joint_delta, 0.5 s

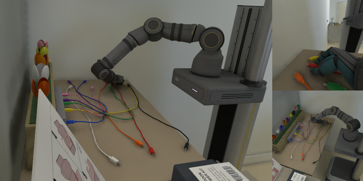R joints 37 82 34 65 102 -100 39, 404 -285 11, -7 -76 -64, -100 9 0, 9, tips 13 24 105, 13 55 106, 6 36 62. Torso joints 587. Base. Camera 740 908 413, -34 -88 -33, -94 33 10

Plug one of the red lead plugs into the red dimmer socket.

R500500500500500500500491t500508499i501487499m500500500
